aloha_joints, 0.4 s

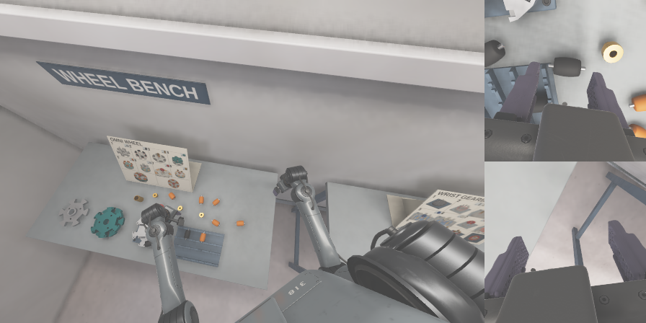R joints -20 -6 17 112 0 -91 -16, 299 -330 982, 0 0 -100, -3 -100 0, 94. L joints 5 -1 -2 80 6 -84 29, 453 235 931, 0 0 -100, 55 -84 0, 57. Torso joints 698. Base. Camera 212 -30 1809, 36 -21 -91, -50 -87 0
[0.079, -0.016, -0.032, 1.394, 0.105, -1.475, 0.508, 0.60, -0.341, -0.112, 0.299, 1.955, -0.006, -1.593, -0.284, 1.00, 0.698, 0.000, 0.000, 0.000]

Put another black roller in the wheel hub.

[0.068, -0.025, -0.053, 1.375, 0.142, -1.443, 0.550, 0.60, -0.342, -0.112, 0.299, 1.955, -0.006, -1.593, -0.284, 1.00, 0.698, 0.000, 0.000, 0.000]
